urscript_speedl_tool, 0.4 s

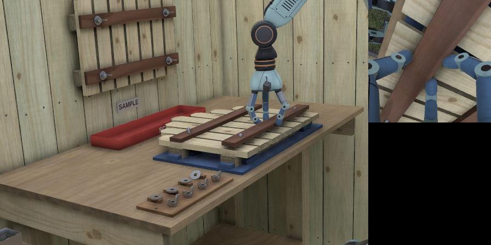R 222 390 1553, 2 100 -1, -81 2 58, 44, tips 0 -35 147, 22 17 145, -23 17 145. Base. Camera 467, -1 24 97, 100 6 0

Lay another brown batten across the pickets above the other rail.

speedl(in_tool([0.001, 0.002, 0.019, 0.00, 0.00, 0.00]), a=5)
rq_move(202)
set_thumb([0.000, 0.000, 0.000])
set_index([0.000, 0.000, 0.000])
set_middle([0.000, 0.000, 0.000])
set_base([0.000, 0.000, 0.000])
